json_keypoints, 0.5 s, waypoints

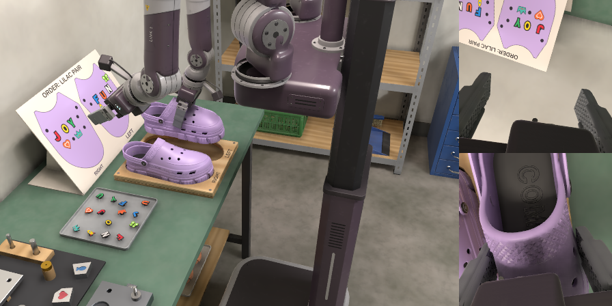R 378 -70 131, 31 0 -95, 4 -100 1, 85. L 398 278 358, 78 -30 -55, 22 95 -21, 94. Base. Camera -174 1099 903, 26 -77 -58, -95 -31 -1
{"right": {"points": [340.2, -70.0, 245.0, 375.8, -17.2, 130.5, 379.8, -122.5, 131.7]}, "left": {"points": [304.5, 313.4, 424.0, 410.8, 331.9, 346.5, 385.9, 223.2, 370.4]}, "base": [0.0, 0.0, 0.000]}

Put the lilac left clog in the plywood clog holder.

{"right": {"points": [341.7, -60.0, 220.0, 377.3, -11.0, 105.9, 381.5, -106.5, 106.2]}, "left": {"points": [304.2, 312.6, 424.1, 410.7, 330.9, 346.8, 385.7, 222.3, 370.6]}, "base": [0.1, 0.1, 0.000]}
